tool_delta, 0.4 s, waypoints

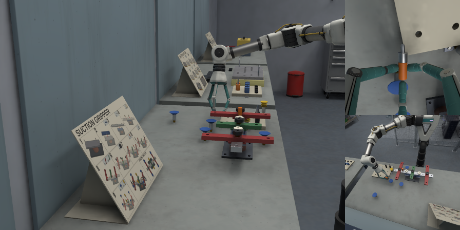R 212 532 1892, -5 96 -29, 61 -20 -76, 24, tips 0 -14 200, 12 8 201, -23 13 199. Base. Camera 603, 0 27 96, 100 0 0

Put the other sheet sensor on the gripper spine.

R490554524480473477485t500506498i494491497m500500500 B500500500
